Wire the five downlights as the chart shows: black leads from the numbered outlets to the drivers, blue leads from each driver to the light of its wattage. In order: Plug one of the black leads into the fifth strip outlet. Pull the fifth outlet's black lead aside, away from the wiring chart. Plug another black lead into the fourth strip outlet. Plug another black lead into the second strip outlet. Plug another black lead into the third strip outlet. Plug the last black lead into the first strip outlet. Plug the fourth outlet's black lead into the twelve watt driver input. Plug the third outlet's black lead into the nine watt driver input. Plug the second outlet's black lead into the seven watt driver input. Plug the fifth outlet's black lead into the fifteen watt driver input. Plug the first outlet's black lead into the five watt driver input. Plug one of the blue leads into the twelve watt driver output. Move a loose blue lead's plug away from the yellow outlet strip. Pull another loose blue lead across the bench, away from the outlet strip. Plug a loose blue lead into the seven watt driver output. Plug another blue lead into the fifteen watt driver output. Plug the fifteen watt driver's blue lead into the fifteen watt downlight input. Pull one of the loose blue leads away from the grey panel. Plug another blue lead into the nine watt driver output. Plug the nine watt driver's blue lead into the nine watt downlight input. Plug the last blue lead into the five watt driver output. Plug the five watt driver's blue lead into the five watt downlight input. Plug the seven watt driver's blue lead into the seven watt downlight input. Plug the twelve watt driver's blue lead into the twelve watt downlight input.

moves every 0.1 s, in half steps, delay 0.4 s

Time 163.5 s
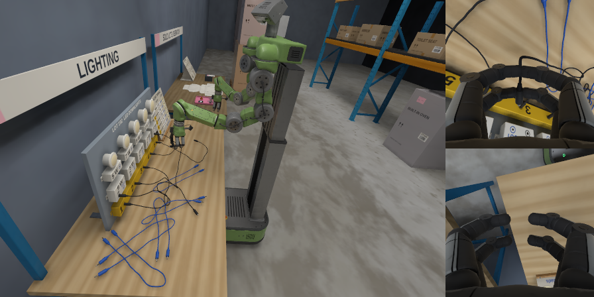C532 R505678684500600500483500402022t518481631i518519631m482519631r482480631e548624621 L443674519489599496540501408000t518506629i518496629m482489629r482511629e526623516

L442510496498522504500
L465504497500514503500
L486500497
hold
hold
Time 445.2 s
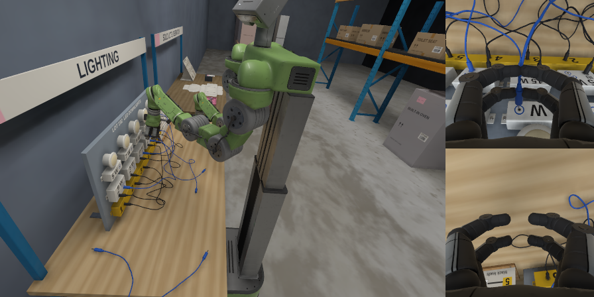C532 R476678573500600500482500402022t518481631i518519631m482519631r482480631e519625509 L418649497486599500500500400000t519506630i518495630m482489629r482510629e481600444

hold
hold
L500500497
L497500497500498500500
L496500498
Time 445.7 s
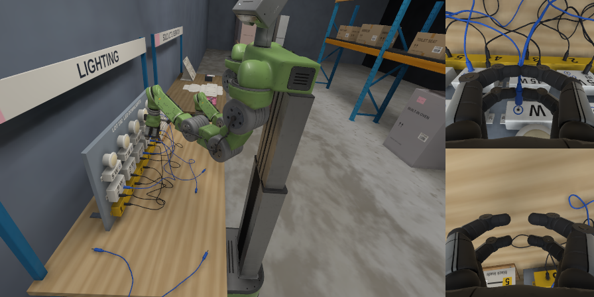C532 R476678573500600500482500402022t518481631i518519631m482519631r482480631e519625509 L418649497486599500500500400000t519506630i518495630m482489629r482510629e482600444

L494498500
L493498498
L494498497
L494496497
L494492497
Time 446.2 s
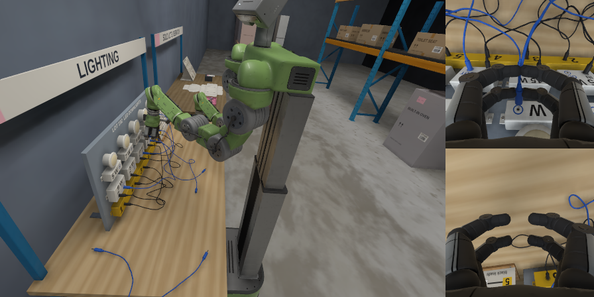C532 R476678573500600500482500402022t518481631i518519631m482519631r482480631e519625509 L417649497486599500501500400000t519506630i518495630m482489629r482510629e481600444

L494490497
L494488497
L492490497
L489492497
L489494497r500479486
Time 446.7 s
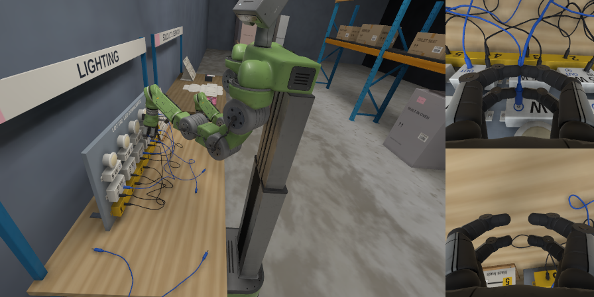C532 R476678573500600500482500402022t518481631i518519631m482519631r482480631e519625509 L415648497486599500501500400000t519506630i518495630m482489629r482511629e479599445

L487492498
L485492498
L483492496
L480492496
L480492496
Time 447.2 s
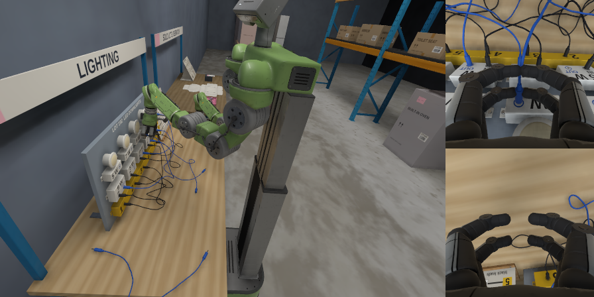C532 R476678573500600500482500402022t518481631i518519631m482519631r482480631e519625509 L414648497487599500501500400000t519506630i518495630m482489629r482511629e478597445

L483490496
L485492498
L489494497
L493496498
L497496497
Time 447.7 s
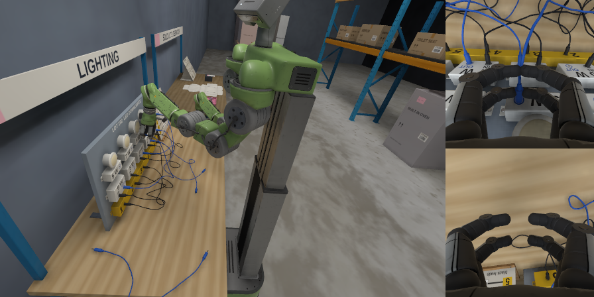C532 R477678573499600500482500402022t518481631i518519631m482519631r482480631e519625509 L413647497487599500501500400000t519506630i518495630m482489630r482511629e477597446

L500498497
L503498497
Li500522484
hold
hold
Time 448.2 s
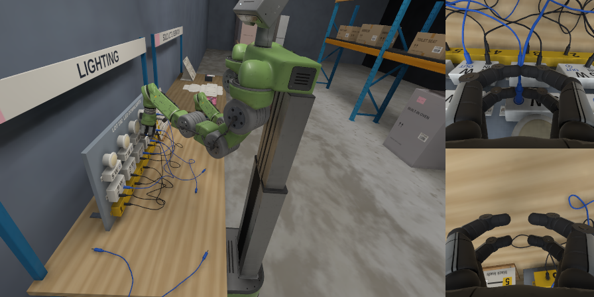C532 R476678573500600500482500402022t518481631i518519631m482519631r482480631e519625509 L413648497486599500501500400000t519506630i518495630m482489630r482511629e477597445

Lt500487491i500520485m500520487r500480487
L503500497t500495495i500510492m500512493r500489493
Lt500507499i500494499m500499499r500502499
Lt500512501i500487501m500493501r500508501
Lt500512501i500485501m500492501r500509501
Li500488501m500492501r500509501
L501498499i500495501m500496501r500504501
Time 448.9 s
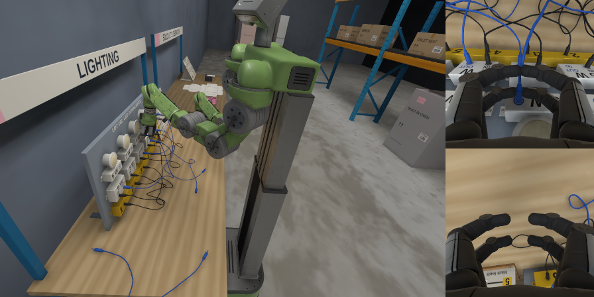C532 R476678573500600500482500402022t518481631i518519631m482519631r482480631e519625509 L413648497486599500501500400000t519507630i518495630m482488630r482511630e478597445

L501496499t499500500i500499500m500499500r500501500
L504490499m500501500r500499500
L511486498t500499500i500501500
L531484496r500499500
L555486495499500499500
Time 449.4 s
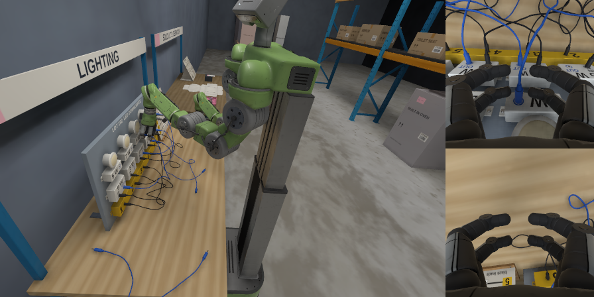C532 R476678573500600500482500402022t518481631i518519631m482519631r482480631e519625509 L413648497486599500501500400024t519520630i518480631m482480631r482520631e478597445

L582484495499500496500
L602480490
L602484469500502494500
L587494445499502493500
L552506417499500490500
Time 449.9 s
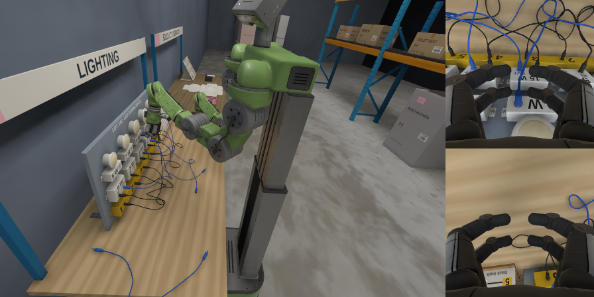C532 R476678573500600500482500402022t518481631i518519631m482519631r482480631e519625509 L421644497487599500501500400022t519519630i518481631m482481631r482519630e482598444

L517516397498500489500
L497526389498500489500
L488532389498500491500
L484538393497500494500
L482542397497500494500
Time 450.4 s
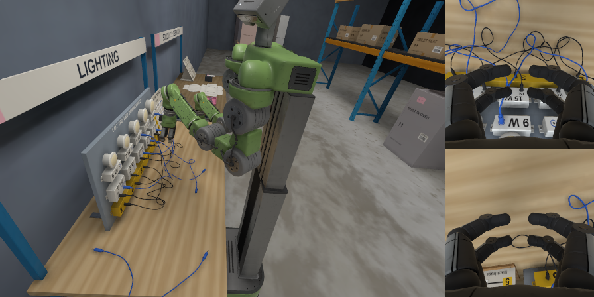C532 R476678573500600500482500402022t518481631i518519631m482519631r482480631e519625509 L442643483491600501500501400022t519519630i518481631m482481631r482519630e498602431

L481544399
L478546398499500496500
L479544397
L481538396
L485530395
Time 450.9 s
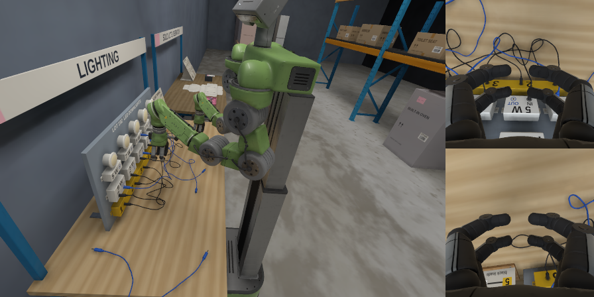C532 R476678573500600500482500402022t518481631i518519631m482519631r482480631e519625509 L438653455498600500500500400022t519519630i518481631m482481631r482519630e503608416

L491524392497502500500
L494516389
L494510389499502501500
L494512389500502500500
L489514391499502501500
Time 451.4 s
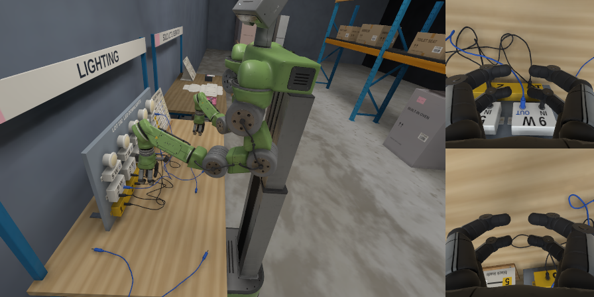C532 R476678573500600500482500402022t518481631i518519631m482519631r482480631e519625509 L433663426500600501500501400022t519519630i518481631m482481631r482519630e506614408

L475524396497504500500
L460532403497506500500
L447544418499506501500
L437552431497506503500
L432560440497506503500
